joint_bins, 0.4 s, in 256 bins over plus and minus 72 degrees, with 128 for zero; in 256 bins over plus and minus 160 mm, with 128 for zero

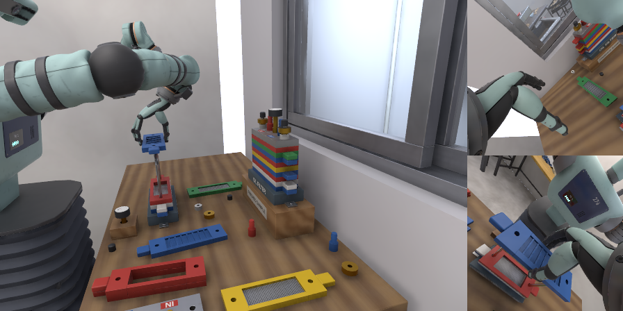R joints 105 32 -78 79 -90 127 25, 418 -14 1013, -1 2 -100, -100 -1 1, 52, tips 13 7 105, 20 71 105, 6 72 105. L joints 97 70 -53 117 114 -114 106, 496 169 1126, 0 0 -100, -100 0 0, 81, tips 13 10 103, 18 -89 104, 3 -90 105. Torso joints 214. Base. Camera 450 -800 1180, 23 93 -28, 97 -25 -5

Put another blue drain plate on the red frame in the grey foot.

126 127 128 128 128 126 129 118 127 122 130 129 131 129 128 130 129 128 128 128 128 128 128 128 255 128 128 128 128 128 128 128 128 128 128 128 128 128
